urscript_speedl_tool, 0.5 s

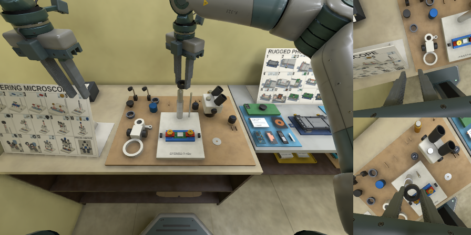R 25 314 467, 1 100 -1, 69 -1 -72, 40. L -296 262 333, 0 100 0, 99 0 -11, 32. Base. Head 0 48. Camera 561, 0 74 67, 100 0 0

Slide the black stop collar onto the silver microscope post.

speedl(in_tool([0.001, -0.008, 0.019, 0.00, -0.01, -0.02]), a=5) # right
rq_move(195) # right
speedl(in_tool([0.000, 0.001, 0.000, 0.00, 0.00, 0.00]), a=5) # left
rq_move(191) # left
set_base([0.000, 0.000, 0.000])
set_head([0.00, 0.00])
